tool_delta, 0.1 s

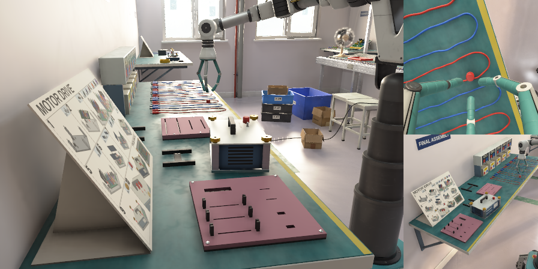R 29 292 1566, 0 100 -1, 73 -1 -68, 33, tips 0 -23 199, 20 11 199, -19 12 199. Base. Camera 361, 0 32 95, 100 1 0

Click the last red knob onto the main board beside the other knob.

R505492519501500501499t500500500i500500500m501500500 B500500500
